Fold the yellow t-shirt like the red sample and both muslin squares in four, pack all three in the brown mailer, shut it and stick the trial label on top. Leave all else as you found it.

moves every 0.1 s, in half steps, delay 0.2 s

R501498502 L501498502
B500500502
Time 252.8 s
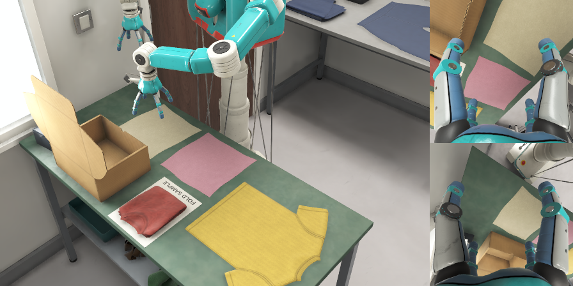C541 R413744695500600500550500414126t500427623i572500623m500572623r428500623e414636743 L436764612501600500449500586126t500573623i573500623m500427623r427500623e502701585

B500500506
R503496500 L503496500 B500500512
B500500519
B500501525
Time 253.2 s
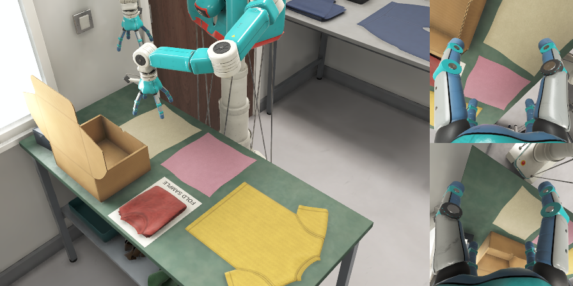C541 R412745694500600500551500414126t500427623i572500623m500572623r428500623e414636743 L437765611501600500449500586126t500573623i573500623m500427623r427500623e503701586

B500502530
R500498500 B500503535
L502498499 B500504540
R502498499 B500505544
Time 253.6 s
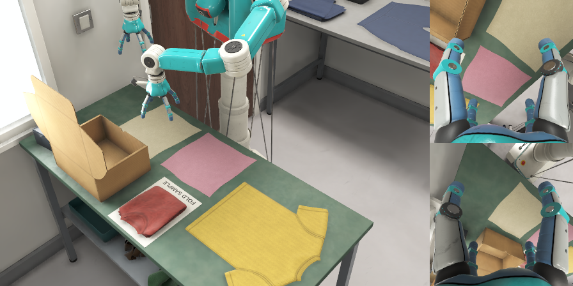C541 R414744687500600500557500418126t500427623i572500623m500572623r428500623e412636736 L445764606501600500442500582126t500573623i573500623m500427623r427500623e511701586

R502498499 B500507548
B500509553
B500510556
B500512559
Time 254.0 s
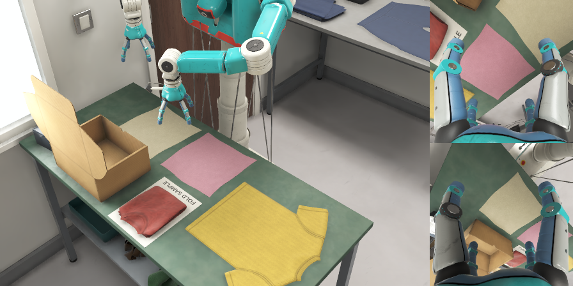C541 R418744674500600500569500427126t500427623i572500623m500572623r428500623e409636723 L460764599501600501431500573126t500573623i573500623m500427623r427500623e528701587

B499515563
R502498499 L502498499 B499517568
B500520572
B501522574
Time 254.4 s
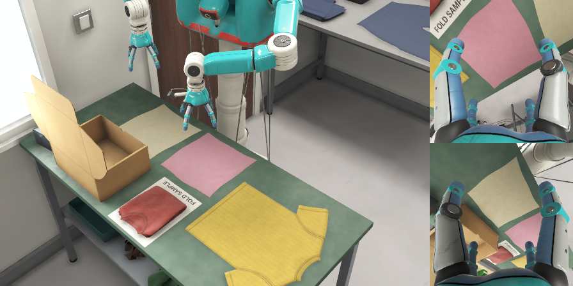C541 R426744658500600500581500441126t500427623i572500623m500572623r428500623e408636705 L481764592501600501419500558126t500573623i573500623m500427623r427500623e550701593

B502525574
L501498502 B502527575
B503530578
B504533581
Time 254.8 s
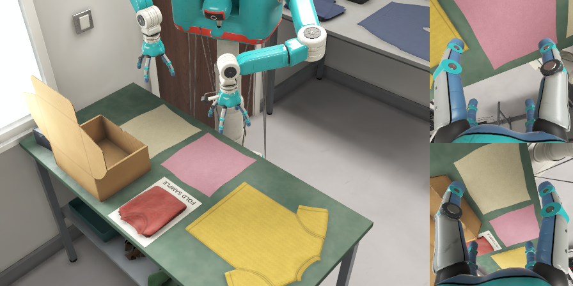C541 R440744640500600500592500462126t500427623i572500623m500572623r428500623e411636682 L509764589500600501407500538126t500573623i573500623m500427623r427500623e575701606

B506536578
B506539568
R498498501 B506542565
B506545562
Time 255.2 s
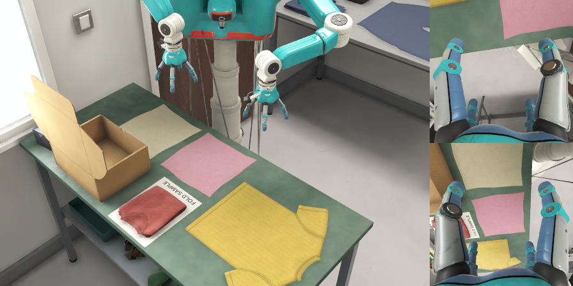C541 R461744624500600500599500489126t500427623i572500623m500572623r428500623e421636656 L542765593500600501401500511126t500573623i573500623m500427623r427500623e600701628

B505548560
L502498499 B504550560
B504553558
B504556555
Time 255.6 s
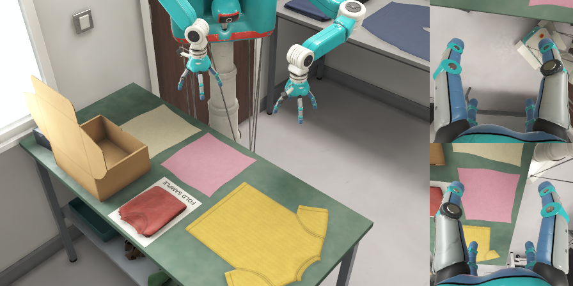C541 R484744612500600500599500514126t500427623i572500623m500572623r428500623e437636634 L569765603500600501401500485126t500573623i573500623m500427623r427500623e617701651

B503559553
B502561551
B502564546
B502566544
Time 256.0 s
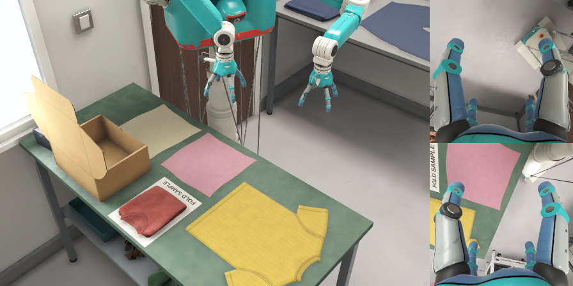C541 R506744606500600500593500537126t500427623i572500623m500572623r428500623e456636616 L592764617500600501407500463126t500573623i573500623m500427623r427500623e627701676

B502569540
B501571536
B500573531
B500575527
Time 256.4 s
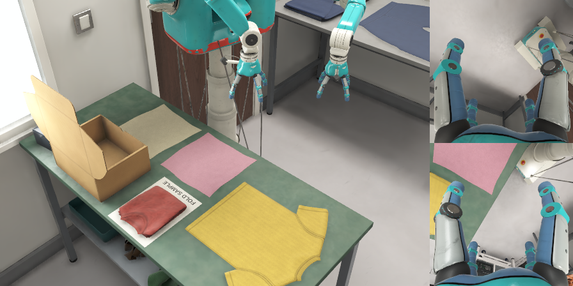C541 R526744605500600500584500554126t500427623i572500623m500572623r428500623e475636605 L608764632500600501416500446126t500573623i573500623m500427623r427500623e631701697

B499577521
B498579517
B498580511
B498582506
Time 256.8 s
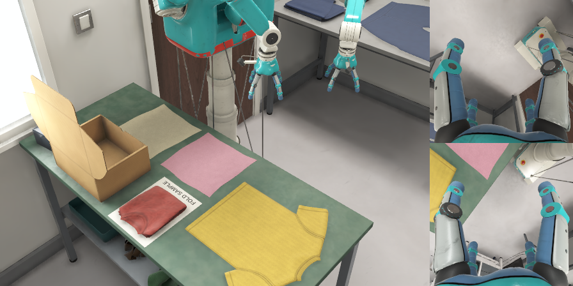C541 R540744606500600500576500565126t500427623i572500623m500572623r428500623e491636599 L618765644499600501424500435126t500573623i573500623m500427623r427500623e631701713

B497583501
B497584495
R495496503 B496585495
hold
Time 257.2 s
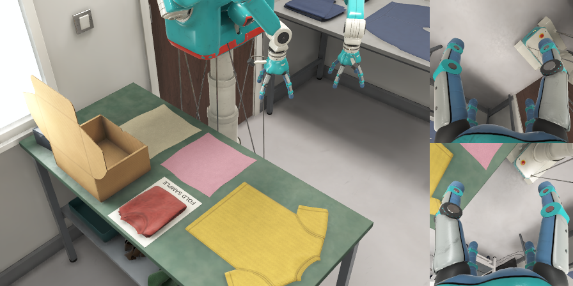C541 R547745606500600500572500569126t500427623i572500623m500572623r428500623e500636596 L622765649499600501428500430126t500573623i573500623m500427623r427500623e631701720

B497582517
B505582525
B518582498
B526581480
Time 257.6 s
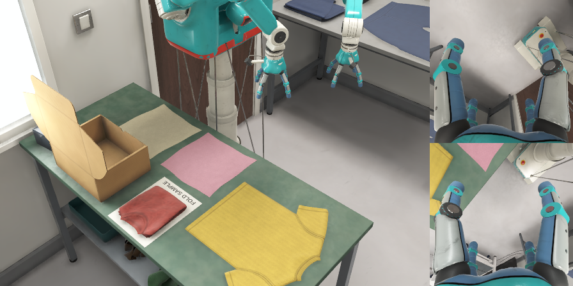C541 R548744608501600500570499571126t500427623i572500623m500572623r428500623e499636597 L622764653500600501430501429126t500573623i573500623m500427623r427500623e631701720

B532580478
L494494499 B540579478
B546578478
R503498500 B554577478
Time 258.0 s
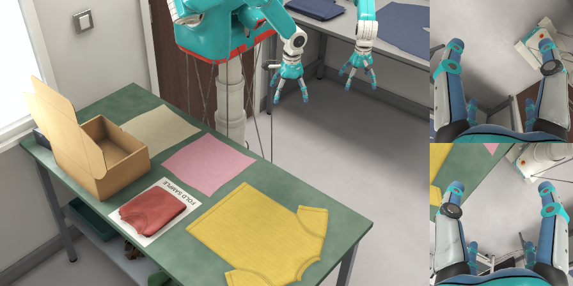C541 R560745599500600500569500572126t500427623i572500623m500572623r428500623e512636588 L633764644500600501431500428126t500573623i573500623m500427623r427500623e639701717

B559576479
B565575479
B568574479
B570573479
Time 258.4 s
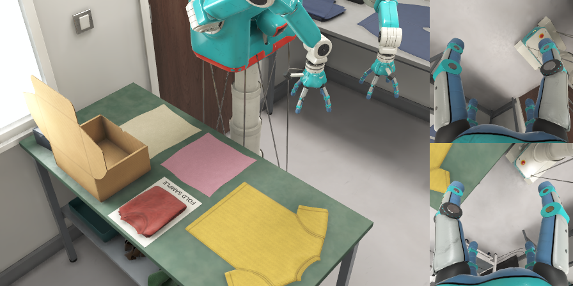C541 R578744582500600500569500572126t500427623i572500623m500572623r428500623e529636573 L651764628499600501431500427126t500573623i573500623m500427623r427500623e655701701

B571572479
B572570479
B571569479
B569568479
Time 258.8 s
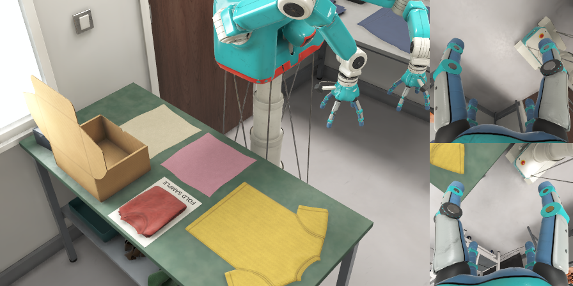C541 R600744562500600500569500573126t500427623i572500623m500572623r428500623e551636552 L673764608499600501432500427126t500573623i573500623m500427623r427500623e677701681

B565567478
B562566478
B555565478
B549565478
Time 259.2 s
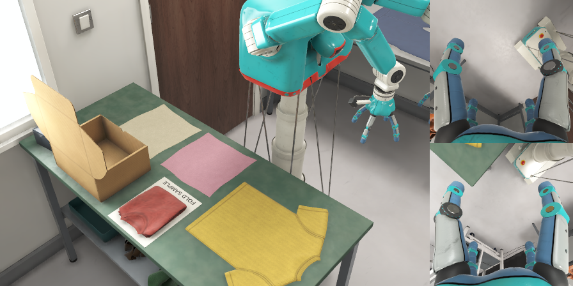C541 R622744542500600500568500573126t500427623i572500623m500572623r428500623e573636532 L695764588499600501432500427126t500573623i573500623m500427623r427500623e698701662

L495496503 B544564477
B537564477
B528563477
B520563477
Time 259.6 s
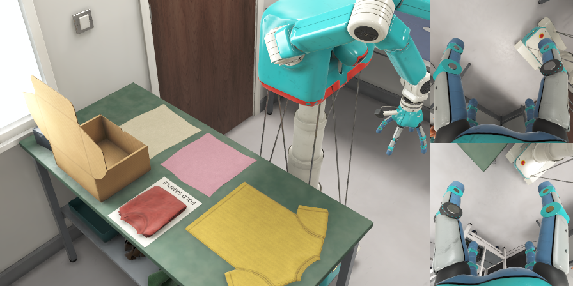C541 R637744528500600500568500573126t500427623i572500623m500572623r428500623e589636517 L709764575499600501432500427126t500573623i573500623m500427623r427500623e714701647

B511563477
B505563475
B503563474
B501561481
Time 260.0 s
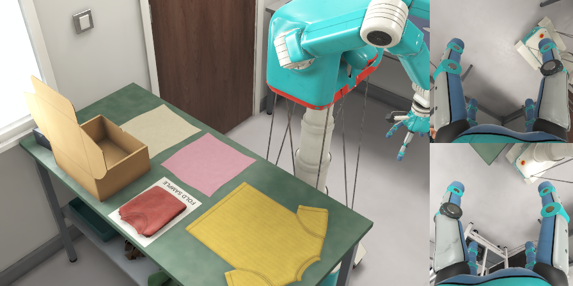C541 R640745523500600500569500572126t500427623i572500623m500572623r428500623e594636511 L714765569499600501431500428126t500573623i573500623m500427623r427500623e720701641

B502560484
B503559483
B504559463
R499498498 L499498498 B504559441
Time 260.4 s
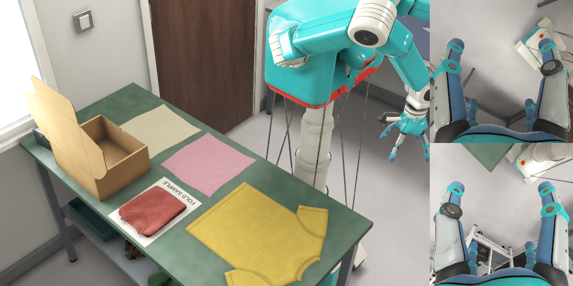C541 R636744522500600500572500569126t500427623i572500623m500572623r428500623e589636512 L712764564500600501428500431126t500573623i573500623m500427623r427500623e722701633

L491494494 B503558438
R493496500 B503555446
B503553442
B504552421
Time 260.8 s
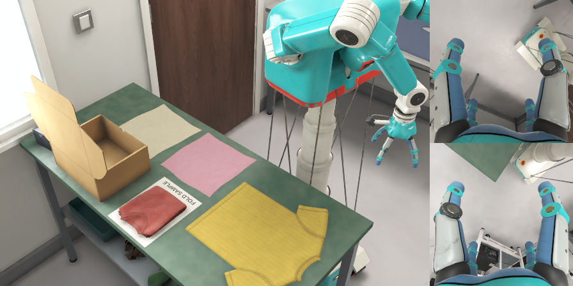C541 R626744517500600500580499559126t500427623i572500623m500572623r428500623e579636513 L705764549500600501420500440126t500573623i573500623m500427623r427500623e725701619

B504550411
L495496496 B502547405
R497498500 L497498500 B501544407
B501539421
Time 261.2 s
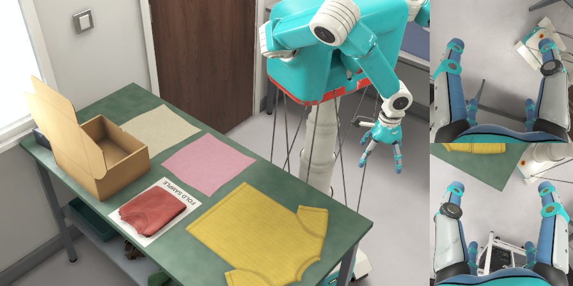C541 R611744512500600500590500544126t500427623i572500623m500572623r428500623e567636515 L696764529500600501411500455126t500573623i573500623m500427623r427500623e727701599

B503535424
B505533413
B506531401
L494496499 B506528395
